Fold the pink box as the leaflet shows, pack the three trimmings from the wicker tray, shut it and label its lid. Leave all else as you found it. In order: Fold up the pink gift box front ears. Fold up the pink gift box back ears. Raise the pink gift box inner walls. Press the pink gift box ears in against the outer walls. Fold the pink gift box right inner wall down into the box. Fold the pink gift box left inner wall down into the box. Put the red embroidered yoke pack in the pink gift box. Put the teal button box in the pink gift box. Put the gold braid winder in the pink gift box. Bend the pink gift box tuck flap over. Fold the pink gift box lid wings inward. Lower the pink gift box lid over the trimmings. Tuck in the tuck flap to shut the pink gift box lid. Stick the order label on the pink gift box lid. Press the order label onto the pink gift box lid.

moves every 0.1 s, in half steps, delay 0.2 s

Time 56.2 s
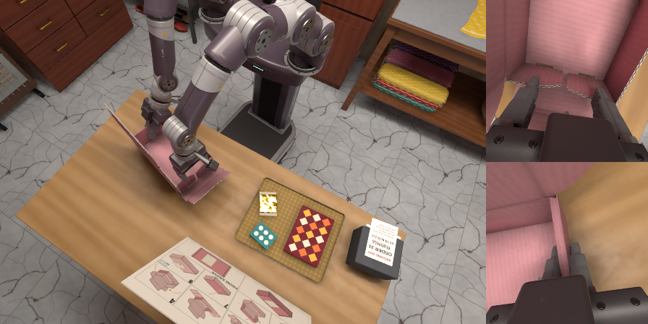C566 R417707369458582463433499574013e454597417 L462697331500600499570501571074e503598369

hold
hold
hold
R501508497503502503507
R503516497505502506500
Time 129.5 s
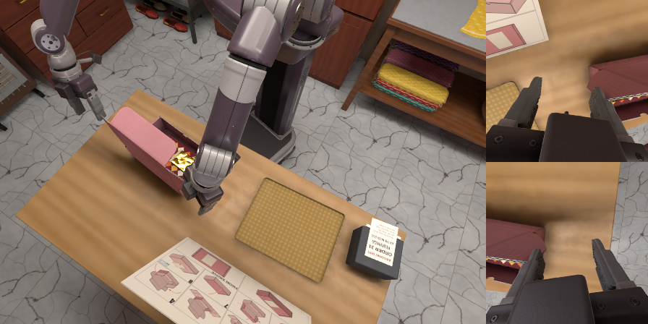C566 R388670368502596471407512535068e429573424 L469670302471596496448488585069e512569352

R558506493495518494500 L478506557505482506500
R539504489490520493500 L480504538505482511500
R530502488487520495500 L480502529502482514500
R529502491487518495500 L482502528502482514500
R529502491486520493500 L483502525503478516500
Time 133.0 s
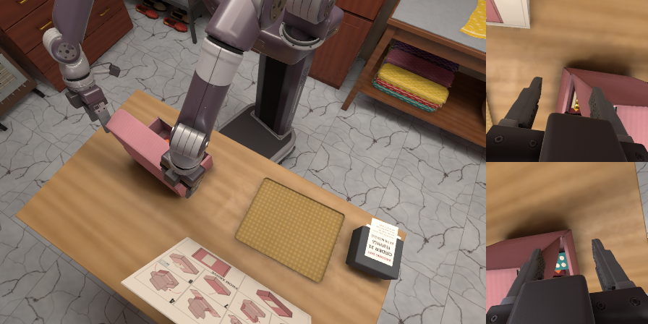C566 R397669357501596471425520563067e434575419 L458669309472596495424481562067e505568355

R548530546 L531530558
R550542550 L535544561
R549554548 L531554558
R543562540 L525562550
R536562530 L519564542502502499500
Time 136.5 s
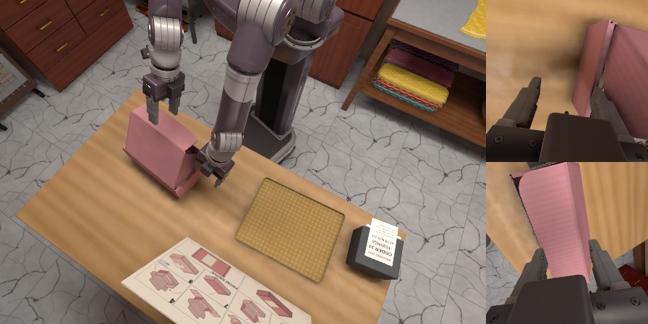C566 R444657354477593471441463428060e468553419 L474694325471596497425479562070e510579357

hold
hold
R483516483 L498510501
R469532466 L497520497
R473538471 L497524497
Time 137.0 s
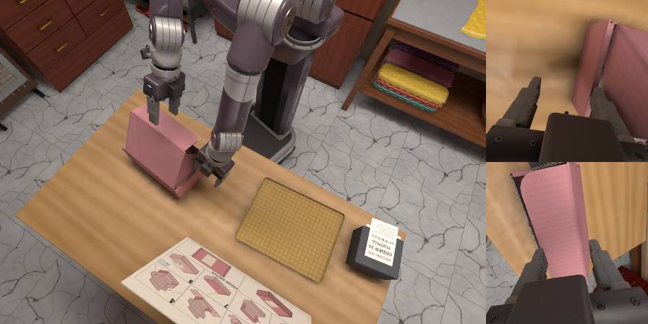C566 R444657354476593471441462428060e468555418 L474694325471596497425479562070e510579356

R490534487 L497520499
R503534505 L501518502
R507538510 L502520504
R506548508 L502520504
R506556508
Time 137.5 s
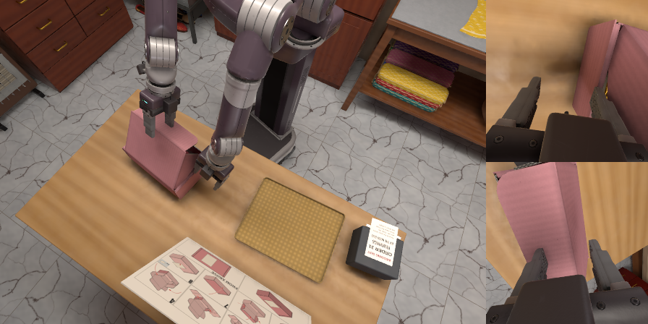C566 R440666350476593471441463428060e465562413 L473697324470595498425478562071e510583355

R503556507
R503552505
R503548505
R503542505
R504538505
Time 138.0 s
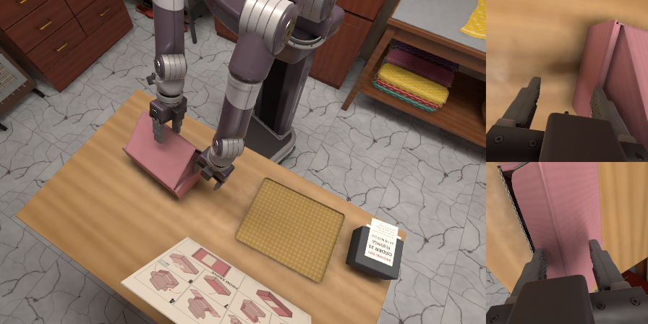C566 R442680352476593471441463428060e465572409 L473698324468595499425476562071e510584355

R506534508502500499500
R510528517512500492500
R516520526519500484524
R514516525519500484500
R509514514514500487500
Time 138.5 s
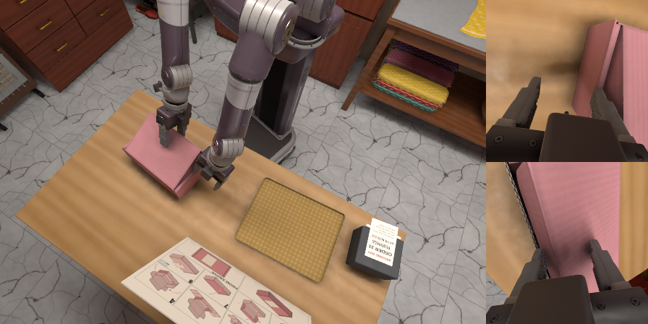C566 R444688354478594473441465427061e465577407 L473697324468595498425476562071e510584355

R508524512509500491500
R507530510
R504532509
R503528505
R502522504
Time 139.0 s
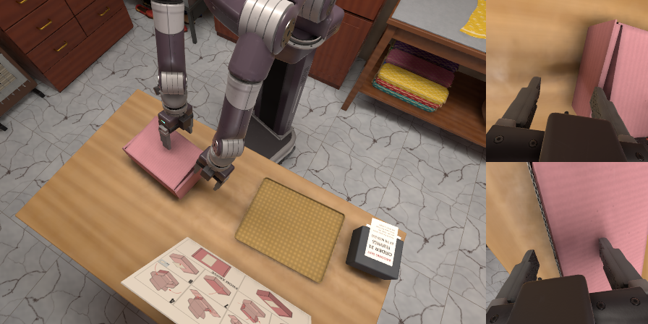C566 R446693358487598483438479424085e463579404 L473698324468595499425476562071e510583355

R501514502
hold
hold
R499492503 L502500504
R500476504 L506480504496500491500
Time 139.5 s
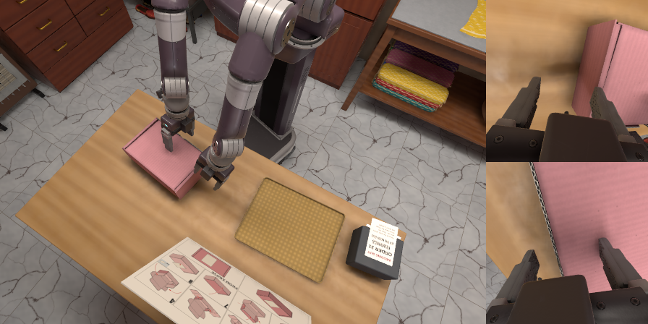C566 R447698358486598483438478425085e463582403 L473697324468595499425476562071e510584355

R506444508 L527462505498498481500
R512418516 L553452509499498474500
R522408529 L568460508498500472500
R528418538 L572474504496502473500
R520450528 L570482499495504476500
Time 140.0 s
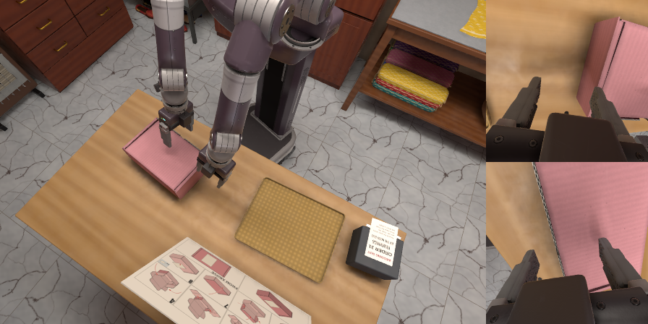C566 R447688359487598484438479424084e465573406 L478692324478598498423484562070e509575355

L569486497494504478497
L567490498495508485497
L564494501497514493500
R502498504 L564498506497518497500
L564498506497518497500
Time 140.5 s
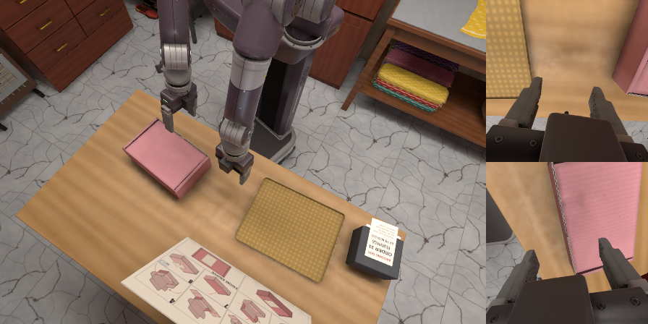C566 R451677364487598484438479424084e467563411 L495687324496600495424501565067e513567354

L565498503495516498500
L564496499495514498497
L562498500495514498500
L564498499492514497500
L564496495492512497500
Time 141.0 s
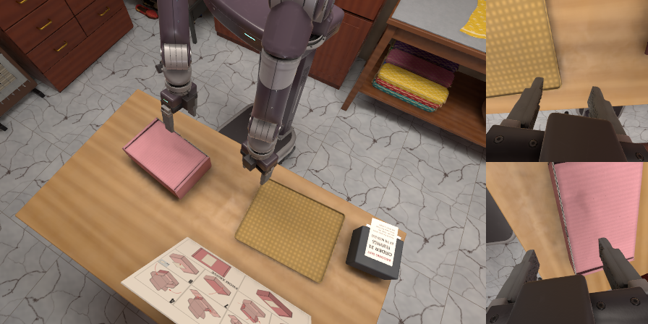C566 R451677364487598484438479424084e467563411 L512686324496600492435504576064e522564353

L567496493491512495500
L569496492491512495500
L569496492489510496497
L569494488489510494500
L576494487488510492500
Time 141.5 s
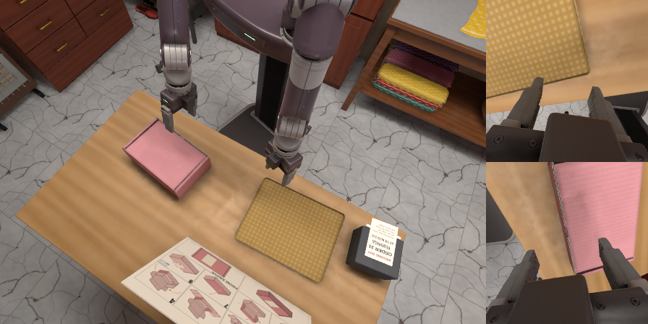C566 R451677364487598484438479424084e467563411 L530686322498599484445512583063e536563352

L576492487487508491500
L577492486487508491500
L581492485488508488500
L584492481487508486497
L586490482487508486500
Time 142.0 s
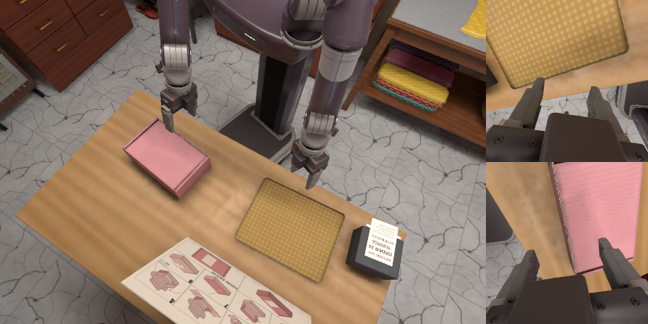C566 R451677364487598484438479424084e467563411 L546686319501597475453523585061e545565359

L585490483485508487500
L578492479484508490500
L571492476482508491497
L566492476483510492500
L564492477481510493500
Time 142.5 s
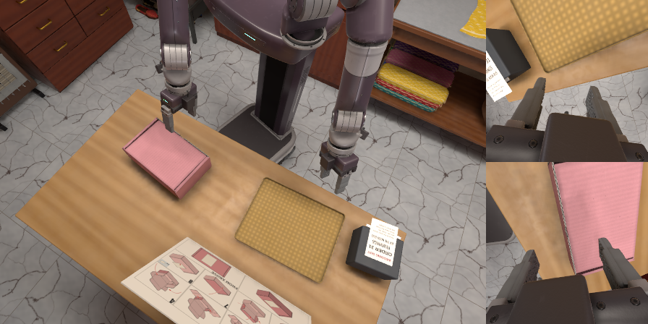C566 R451677364487598484438479424084e467563411 L567684313507592463463537585058e554569366

L562494476482512495500
L561496474481512493500
L557496476480512494500
L557494476480512494497
L555494477480514494500
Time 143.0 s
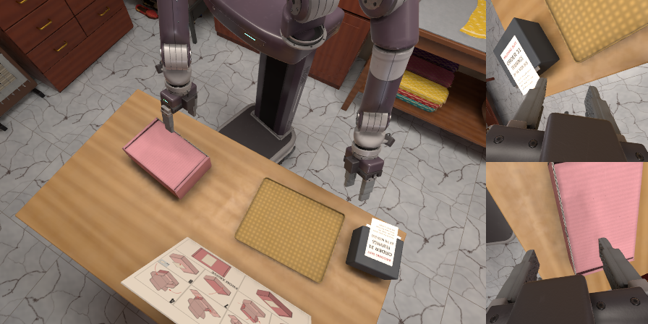C566 R451677364487598484438479424084e467563411 L584684306507584446475553581055e567573364

L553498477480516494500
L551498481480516494500
L549498482481516493497
L545498483481518491500
L543498484481518491500
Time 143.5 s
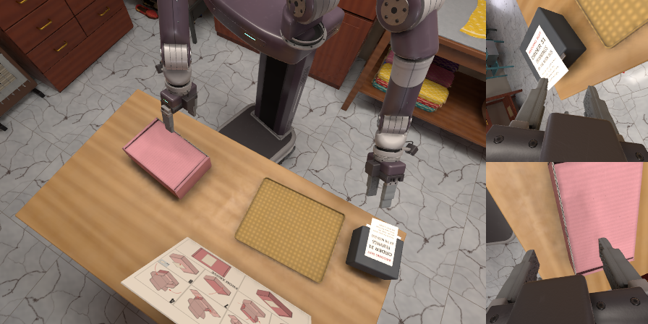C566 R451677364487598484438479424084e467563411 L597683300503574433487567573052e576579364

L544496486481520491500
L541496488481520491500
L533496491481520491500
L526498495481522493497
L521496497484522494500
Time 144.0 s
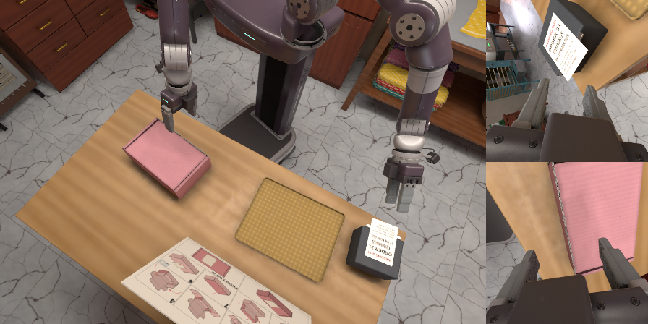C566 R451677364487598484438479424084e467563411 L608683295495562422504579562049e587587365

L517496499485522496500
L502496504489522501500
L487498510494522507500
L478498515495524509500
L478496515495522509500
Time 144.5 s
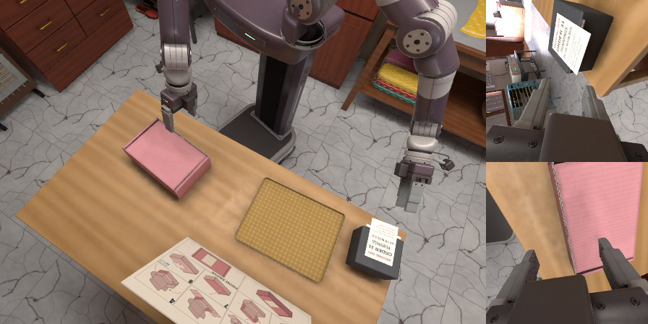C566 R452677364487598484438479424084e467563411 L613683294478550416518586547046e596597367

L487496510497514508500
L494498505
hold
hold
hold
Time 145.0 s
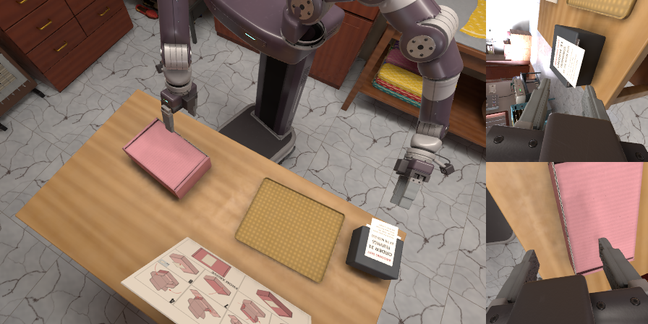C566 R452677364487598484438479424084e467563411 L609683296465547419518588543046e598599367

hold
hold
R500498500
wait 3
L496510495
L491522491
L485534483499502498500
L481538478
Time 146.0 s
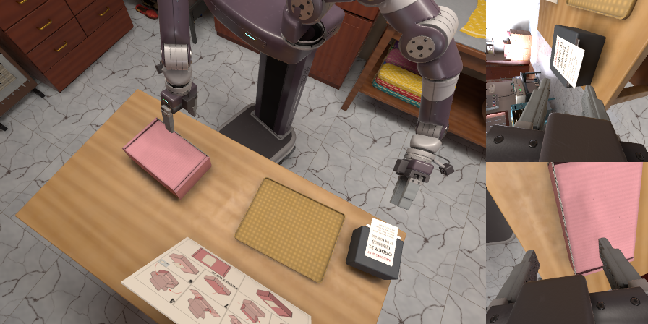C566 R452677364487598484438479424084e467563411 L609684296465547419518588543046e598600367

L479530468
L476520463500500500500
L480508465
L486500475500500500500
L492498488
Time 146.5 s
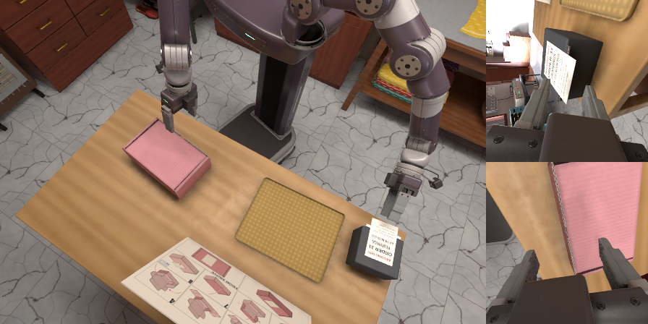C566 R452677364487598484438479424084e467563411 L604693287464547419519588543046e595609361

R499498503
hold
L502496504500500500460
L501496502500500500460
L499496503500500500460
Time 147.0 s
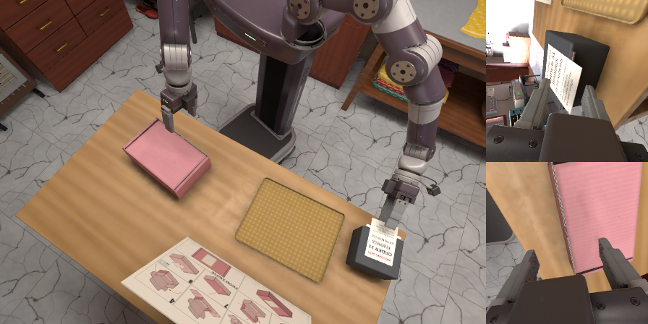C566 R451677364487598484438479424084e467563411 L603693285464547420519588543045e594610360

L499498503500500500486
hold
L500504504
hold
hold
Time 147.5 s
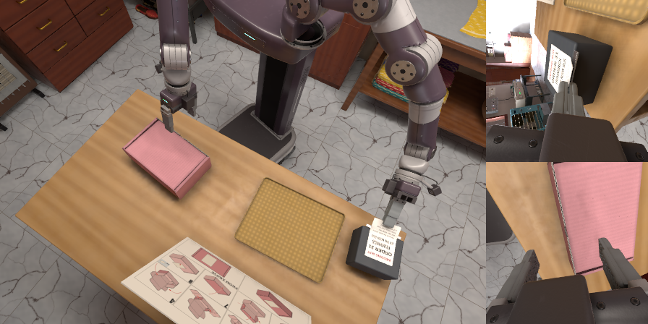C566 R451677364487598484438479424084e467563411 L603692284464546419519589542001e594609360

hold
L503474512
L508442518
L511418524
L508420523
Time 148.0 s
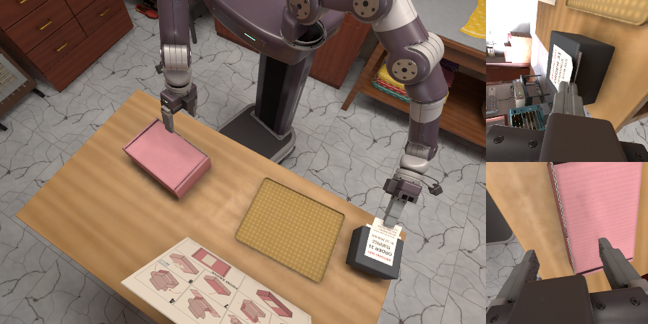C566 R451677363487598484438479424084e467563411 L603689284464546419519589542000e594608360

L504448514
L500478504
hold
hold
B500500501
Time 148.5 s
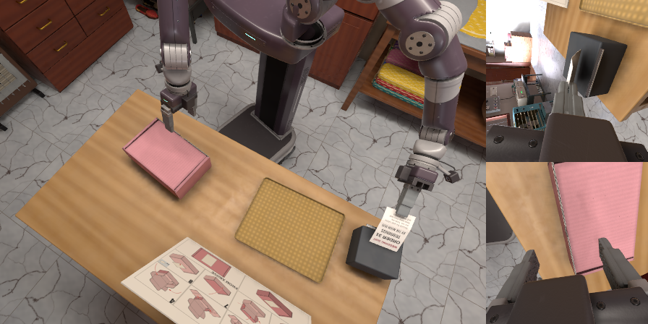C566 R451677364487598484438479424084e467563411 L604676288464547420519588543000e594594363

L500496504 B497502510
B492504527
B486507545
B481509558
B479510564
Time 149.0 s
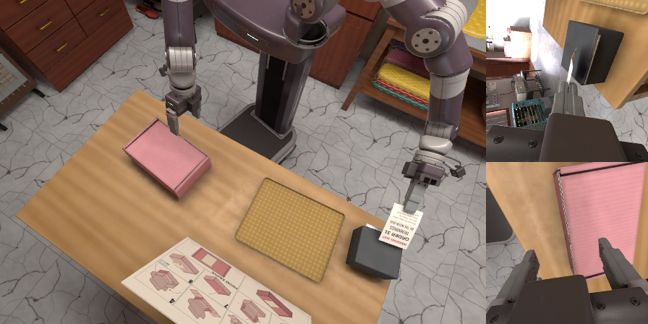C566 R457677361488598483442480421084e470563410 L614676292468547418517588544000e599594366

B480509562
B483508554
B488506540
B494503521
hold
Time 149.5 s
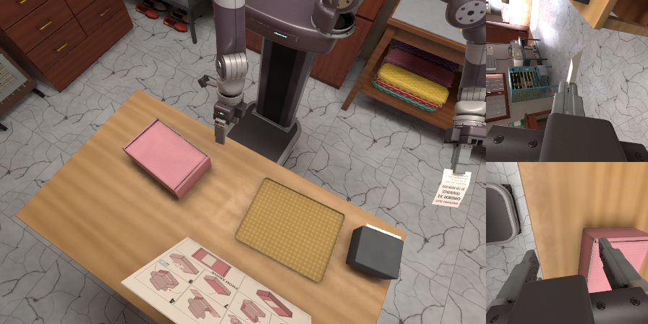C566 R489677354491598481460479411084e490563404 L657676320485547413507588546000e625594387

hold
hold
hold
hold
hold
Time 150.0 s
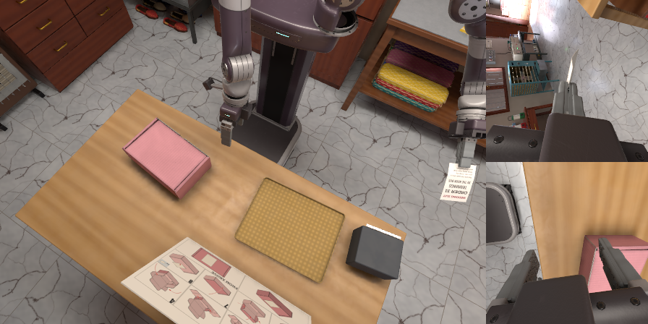C566 R491677353492598481461479410084e494563403 L660676322487547413507588547000e629594392

hold
hold
L463498497
L424498493
L385498489
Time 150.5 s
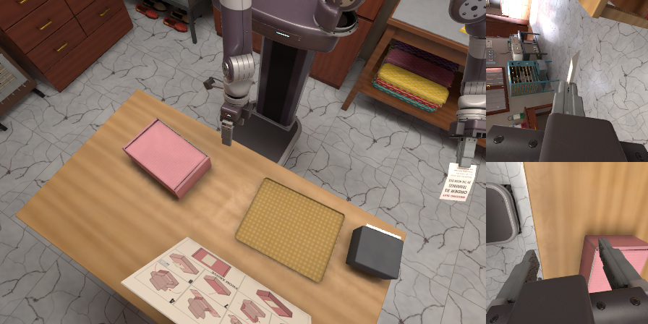C566 R492677353492598481461479410084e494563403 L658676322487547413506588547000e628593391

L365496485
L354498484
L352498485
L352498485498506501500
L352498485498510501500
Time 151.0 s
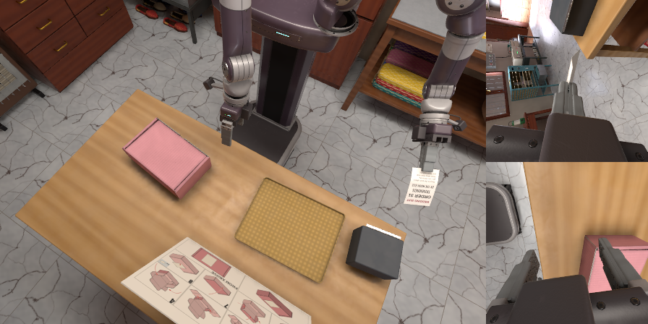C566 R492677353492598481461479410084e494563403 L624676319489548413507588547000e611584385

L350498486499512503500
L350496486499514503500
L350496486498514501500
Re500502500 L348496486498514501500e414496458
L348496486498514501500
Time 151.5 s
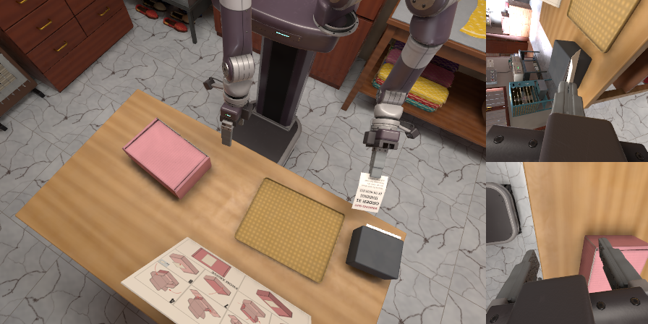C566 R492677353492598481461479410084e494563403 L590676315481548414510588547000e595581379

R496498502500500500486 L349496488499514503500
R479496498498504501500 L348496500499514503500
R459494493498508501474 L347494513498514501500
R437494487498508501500 L349492530498514501500
R423494485498508501487 L350492543499514503500
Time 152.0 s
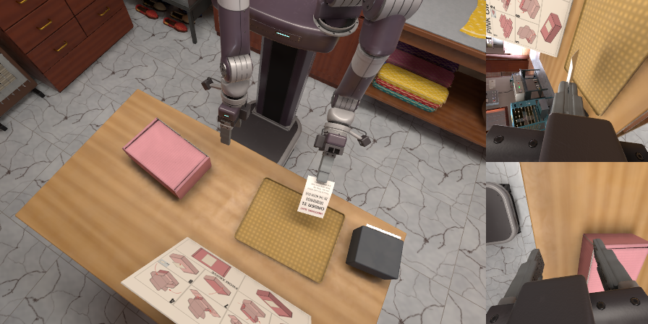C566 R489677352491598481460479411058e493563403 L552677313472548417515588545000e570580372

R415492484498508501500 L353494553499514503500
R415490482496510502487 L355494554499514503500
R415490484496510502500 L358494555501512502500
R415492484497508503486 L356494556501512502500
R417492483499508503500 L356494556499514503500
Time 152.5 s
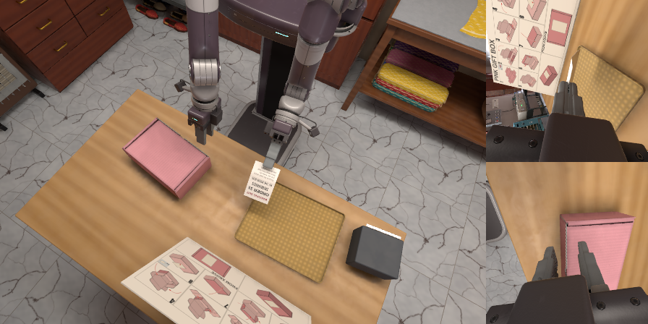C566 R469676348489597480453477415031e482564402 L515676325463547420520588543000e544580379

R416492481499510503490 L356494556500514500500
R416490481496510502500 L356494556500514500500
R417492483496508502495 L359494557501514502500
R417492483496508502500 L357492557501514502500
R417492483497510503500 L359492557501514502500
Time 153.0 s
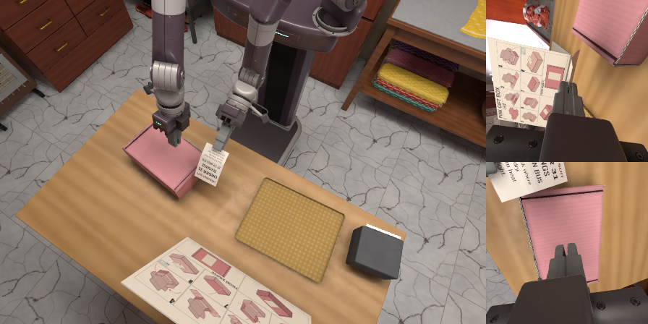C566 R444674343487597479446475419000e467568402 L475675340455547424525588540000e520582395

R422492483497510503500 L365494551501514502500
R429492484499508503500 L379494547501514502500
R444492488498508501500 L401494539501514502500
R461494492496508502500 L429494528501514502500
R480496496497506503500 L463494515
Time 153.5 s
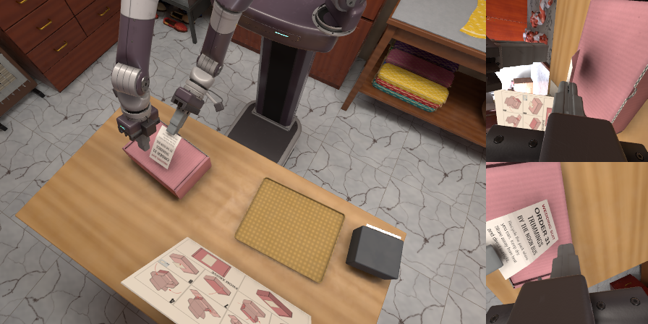C566 R426672339484597479441474424000e459573402 L445674352447547429529588538000e509586402

L486494504
hold
R504498500500500500500
hold
hold
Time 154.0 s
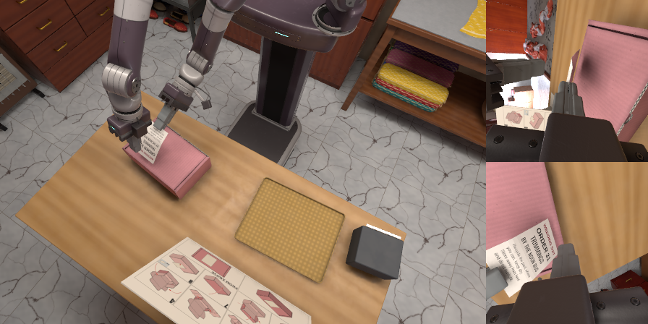C566 R422672338482596479439472426000e457575402 L438674355444547432530588537000e505587404

L503498501
hold
R505496502 L504498500
R507496501 L506498499
hold
L503498501
hold
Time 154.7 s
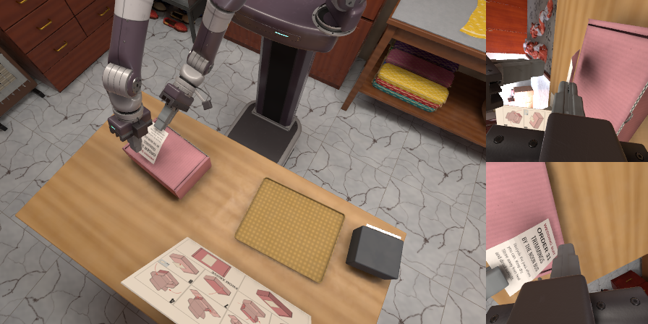C566 R422672338483596479438472426000e457575402 L438674355444547432530588537000e506587404

hold
R508502503e498504496 L507502497498502501500e509508496
R512504503 L512506492
R512506503 L510514493500502500500
R505508502 L505522497
R501514502 L507528506
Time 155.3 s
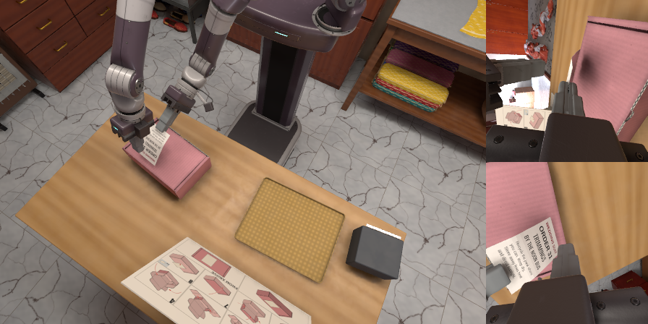C566 R424673338483596478439472426000e458575401 L439675354443547432530588536000e507588403

R501522502 L513532514
R503526501 L516542519
R503528501 L518548520
R503528501 L514542516
R503526503 L509532509
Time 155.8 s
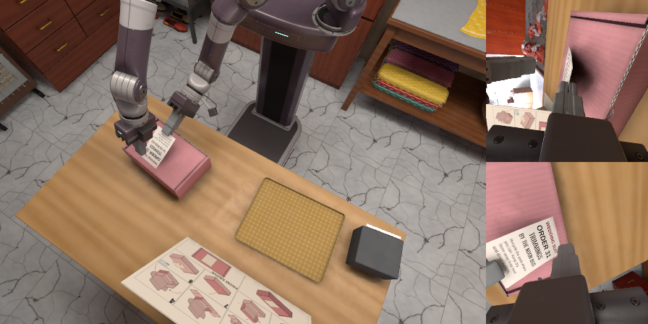C566 R424678338483596479438472426000e457578400 L441684356443547433531588536000e506595404

R503518501 L504520505
R503510501 L503512503
hold
hold
L503498501
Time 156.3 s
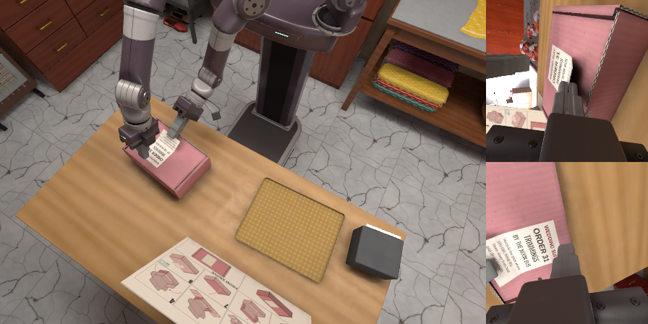C566 R424684338483596479439472426000e457583399 L443691358443547433531588536000e505602405

hold
R501500502
R500516500
R500532500
R503538501
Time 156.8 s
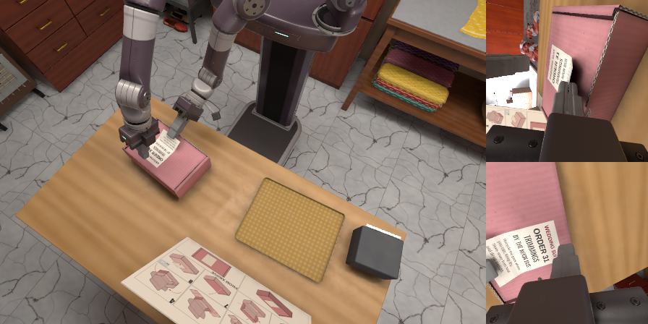C566 R424684339483596478439472426000e457583399 L443691358443547433531588536000e505602405

R503536501
R503530501
R503524501
R503516501
R503510501
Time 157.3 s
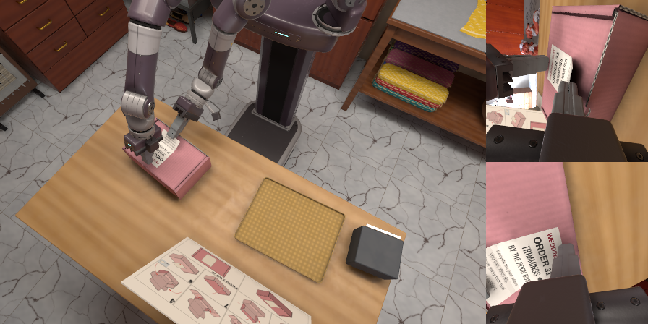C566 R424694338483596479438473426000e456591397 L443691358443547433531588536000e505602405

R503510501
hold
hold
R503508501 L503494501500500500510
R503504501 L503494501501500502509
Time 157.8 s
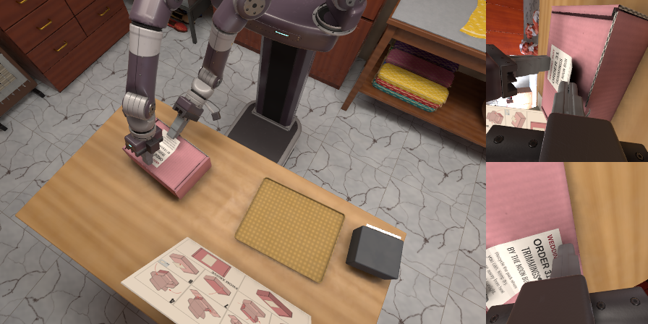C566 R424694338482596478439472426000e456592397 L443692358443547433531588536000e505602404

L503496503
L504494505
L508492507
L513494514
L523494525
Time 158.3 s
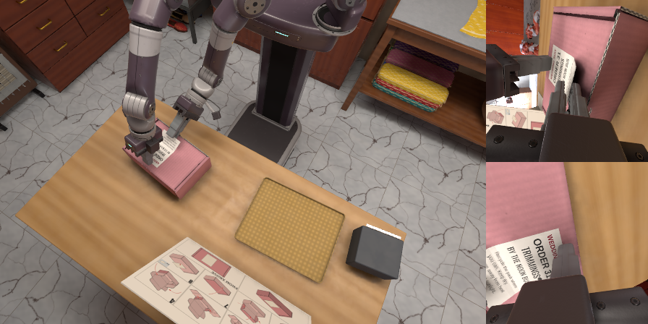C566 R424694338482596478439472426000e456592397 L444690359442547433530588536009e505600405

L531498534498498501500
L546520527490498507500
L551542516484498512500
L535558504487498510500
L512562497
